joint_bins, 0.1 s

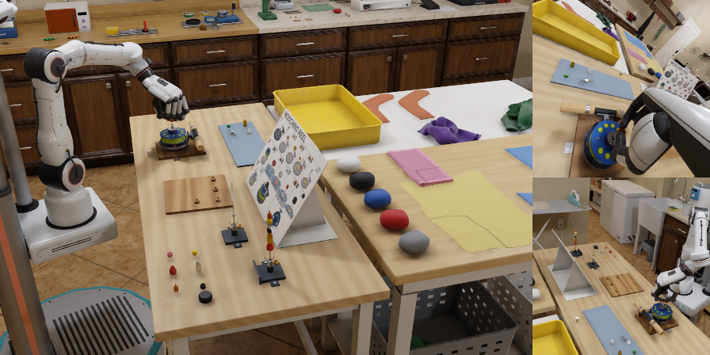R joints -33 -3 110 -63 84 69, 522 147 124, 0 0 -100, 67 -74 0, 2, tips 24 50 154, 26 83 156, 9 63 89, -14 60 80, -31 59 73. Torso joints 383. Base. Camera -246 -1810 999, 46 75 -48, 85 -53 -2

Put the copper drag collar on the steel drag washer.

128 127 130 130 125 130 0 128 128 128 128 128 128 128 128 128 128 128 128 128 128 128 128 128 128 128
